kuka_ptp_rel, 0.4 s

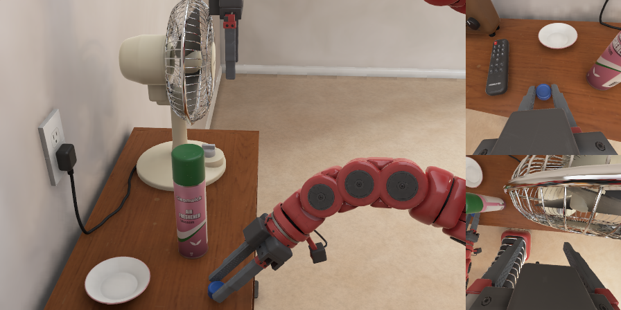R joints 76 36 -32 6 18 -40 -4, 599 -391 1236, 0 0 -100, 0 -100 0, 80. L joints -18 5 -27 22 -79 -22 39, 599 -60 979, 69 17 -70, 25 -97 0, 31. Torso joints 851. Camera 537 527 1590, 6 -85 -52, -100 -7 0

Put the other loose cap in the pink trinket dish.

R: PTP_REL {A1 -0.12, A2 0.02, A3 0.05, A4 -0.04, A5 0.01, A6 0.02, A7 0.00}
L: PTP_REL {A1 17.65, A2 2.74, A3 -0.82, A4 -3.53, A5 16.80, A6 1.99, A7 -20.47}
L: GRIP(24.8)
